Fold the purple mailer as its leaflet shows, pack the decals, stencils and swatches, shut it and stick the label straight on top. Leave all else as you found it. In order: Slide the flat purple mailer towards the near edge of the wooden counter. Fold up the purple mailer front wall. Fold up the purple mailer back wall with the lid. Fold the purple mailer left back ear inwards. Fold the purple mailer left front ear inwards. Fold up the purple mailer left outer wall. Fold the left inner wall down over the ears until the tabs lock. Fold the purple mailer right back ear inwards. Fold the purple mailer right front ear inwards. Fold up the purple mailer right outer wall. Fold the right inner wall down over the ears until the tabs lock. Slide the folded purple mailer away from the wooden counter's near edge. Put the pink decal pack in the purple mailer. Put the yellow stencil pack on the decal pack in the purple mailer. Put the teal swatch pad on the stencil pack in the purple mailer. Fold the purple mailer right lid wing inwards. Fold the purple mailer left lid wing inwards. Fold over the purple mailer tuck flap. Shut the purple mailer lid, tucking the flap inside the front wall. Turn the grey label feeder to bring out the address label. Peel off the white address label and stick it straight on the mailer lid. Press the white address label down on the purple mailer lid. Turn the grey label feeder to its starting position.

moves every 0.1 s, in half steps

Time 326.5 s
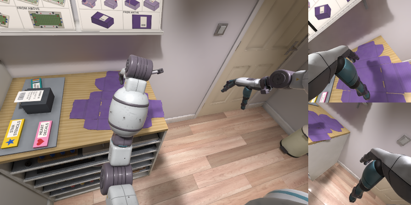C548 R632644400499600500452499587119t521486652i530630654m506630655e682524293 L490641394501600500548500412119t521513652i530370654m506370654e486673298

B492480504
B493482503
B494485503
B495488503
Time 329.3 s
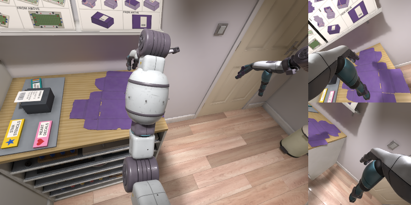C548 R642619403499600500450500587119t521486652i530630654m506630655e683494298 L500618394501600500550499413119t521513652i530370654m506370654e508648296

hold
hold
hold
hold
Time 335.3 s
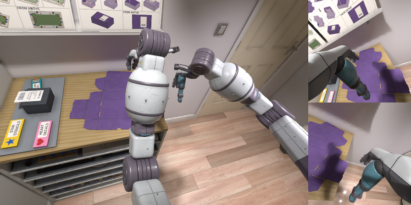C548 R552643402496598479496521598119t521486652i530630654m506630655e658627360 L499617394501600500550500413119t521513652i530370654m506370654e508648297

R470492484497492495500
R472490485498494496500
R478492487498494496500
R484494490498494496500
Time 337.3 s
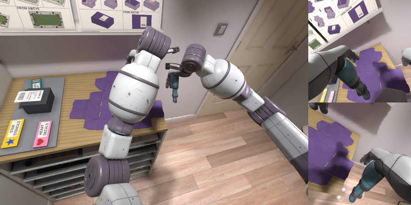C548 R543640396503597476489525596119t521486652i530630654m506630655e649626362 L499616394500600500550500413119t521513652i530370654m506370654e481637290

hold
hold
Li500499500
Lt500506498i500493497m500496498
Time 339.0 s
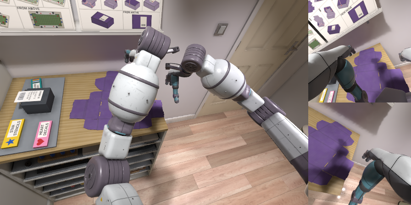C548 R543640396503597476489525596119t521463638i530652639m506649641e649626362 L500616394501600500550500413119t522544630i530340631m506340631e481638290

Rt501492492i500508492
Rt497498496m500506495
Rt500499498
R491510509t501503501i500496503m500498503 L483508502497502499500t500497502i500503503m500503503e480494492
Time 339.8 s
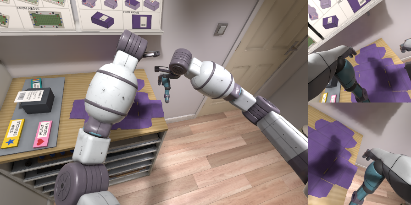C548 R532652405503597475489525596119t522465639i530649640m506650641e640626363 L481626395501600494542494409119t521535639i530349639m506349640e463631280

R465576533t500510506i500489508m500489508 L376564506490518494500t500491506i500511509m500511509e462500465
R487570520i500489507m500489507 L380558506493516495500i500511508m500511508e471496474
R498570510t500504502i500489507m500489506 L379560505492516497500t500497502i500511507m500511507
R498556505t500502502i500494504m500495503 L375562505492518497500t500498501i500508504m500506503e491490496
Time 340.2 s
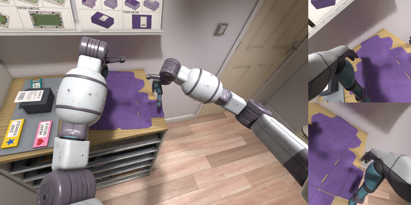C548 R527668411503597476489525596119t522475645i530635650m506636651e635632361 L454640396503599485529485405119t522525646i530363650m506363651e457629275

R499534503t500503503i500496503m500496503 L373566505492518497500t500496502i500507503m500506503
Rt500506504i500497502m500496503 L378568507492516497500t500494503m500504502
Rt500507503m500496502 L389564506493514499500t500492505
Rt500507504 L409564505496512500500t500497501i500503501m500502500
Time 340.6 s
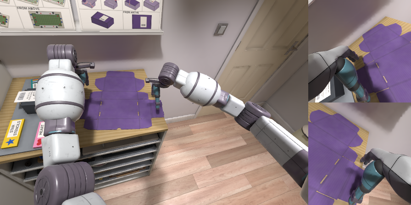C548 R526672411503597476489524596119t522481650i530630653m506631655e636634361 L429654397504597477516477404119t521519649i530370653m506369654e458622279

Rt500504501i500498501m500498500 L438566506497508499500t500501499i500499500m500501500
Rt500499500i500501500m500501500 L465568506498506501500t500496501i501500500
Rt500501501m500501500 L485568505t500495503i501500500
L496560506i500501500
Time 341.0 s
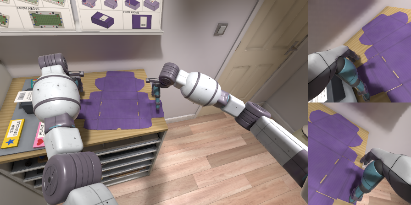C548 R527672411503597476489524596119t521484651i530628654m506630655e636634361 L420668398504597475511475404119t521515651i530370653m506370654e462619283

L500536504
hold
hold
hold
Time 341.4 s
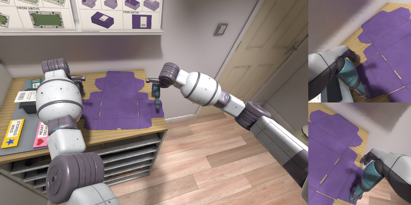C548 R527672411503597476489524596119t522486652i530628654m506631655e636634361 L420673399503597475511475404119t521514652i530371653m506370654e463620284

R503514496 L502514499
R504528496 L503526501
R504528496 L503528501
R503518496 L502518499
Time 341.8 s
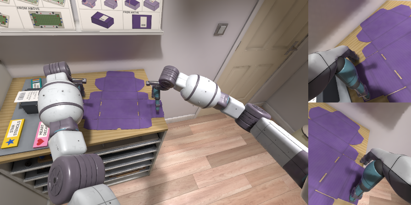C548 R527676410503597476489524596119t522486652i530628654m506631655e637636360 L420677399503597476511475404119t521514652i530371653m506370654e463622284

R501508497 L501514497
L501510497
Rm500499500 L501508497
Lm500500501
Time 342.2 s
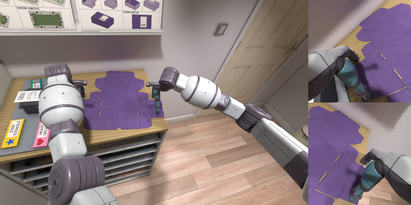C548 R527677410503597477489523597119t522486652i530628654m506631654e637636360 L420678399503597476511476404119t521514652i530371653m506369654e463624283

hold
hold
R501504493 L501506493
R500504487 L502504486
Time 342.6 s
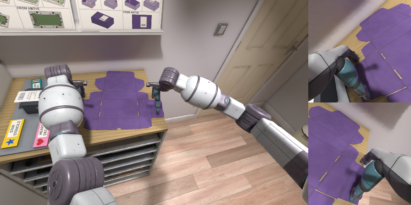C548 R528677410503597477489523597119t521486652i530628654m506631654e638637359 L420678398503597477511477403119t521514652i530371653m506369654e462625282

R502504481m500498501 L502504481
R502504477 L502504477
R504504476497496499500m499497501 L506504468497498499500m500503501
R506504472497494499500 L512506456497496499500
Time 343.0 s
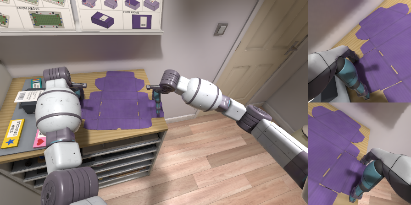C548 R528677405503597478488523597119t521486652i530628654m506632654e639638359 L421678393502597477512477403119t521514652i530371653m506368654e458631275

R513504462498494501500 L517506440497494499500
R514502453496492502500m500496501e530502496 L522506424496492497500m501503500e463554418
R517502445496490500500 L527504411496490497500
R517502440497490499500 L528504403496490497500m501503500
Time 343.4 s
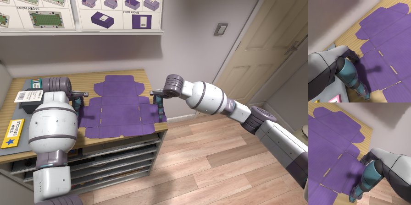C548 R531677396504597478482523596119t521486652i530628654m505629655e646638358 L425678378503597478518477404119t521514652i530371653m506370654e451644257

R517502440497490499500m501498500 L529504401496490497500
R518502442497490499500m501499500 L527504402496490496500
R518502446497490499500 L526502409496492496500m500501501
R515502450497492499500 L524502419496492497500
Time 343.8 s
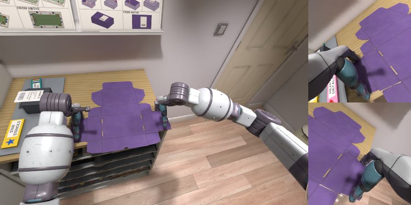C548 R535677383506597478475522594119t521486652i530628654m506628655e652640356 L431678357505597478525477406119t521514652i530371653m506371654e445653237

R512502461497492499500m500501500e519498497 L521504434496492497500
R508502471 L515504450
R504502487 L509504473496498497500m499500500
R502502495m500501500 L503504492
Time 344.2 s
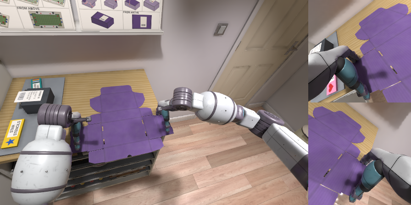C548 R537677377507597479472523593119t521486652i530628654m506630655e655640355 L434678347507597478528477407119t521514652i530371653m506370655e444657226

R500502500
R499502503497498499500
hold
R500502500
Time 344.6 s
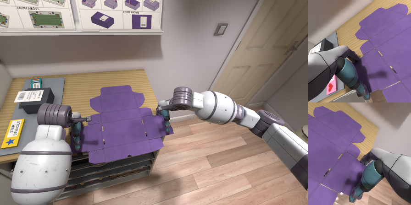C548 R537677377507597478471523593119t521486652i530628654m506630655e655640355 L434678346507597478528477407119t521514652i530371653m506370654e444657227

R498498501 L498500501
R496478509498502501500 L499472507498502501500
R487458515500502500500 L503444510500508504500
R468458516504502500500 L516448487507524514500m501499500
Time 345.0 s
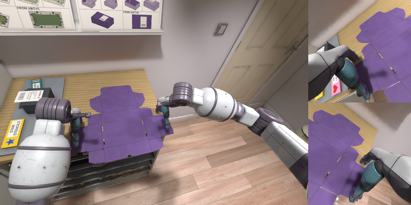C548 R536673378507597478472523593119t521486652i530628654m506630655e653639357 L434672348505597478526477406119t521514652i530371653m505370655e443654229

R445476510508502503500 L533474459514540524500
R420492506513500503500e431500510 L542494436519550533500e476504394
R404500505515500504500e420500509 L546500428522556536500
R400506505516500505500e414504503 L549504424522558536500
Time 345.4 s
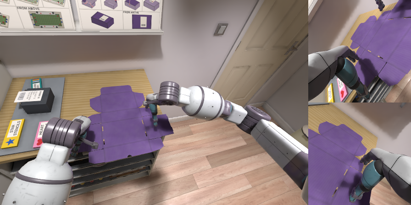C548 R520670381505599485472516595119t521486652i530628654m506630655e638638359 L441669337476597494495493400119t521514652i530371653m506370655e438654209

R399508508518500504500e414506498 L549504424521556534500
R401508507518500504500e415504496 L549504424521556534500
R401510507516500505500e416502493 L549508424522558536500
R401510507517500507500e419500491 L550512426522558536500
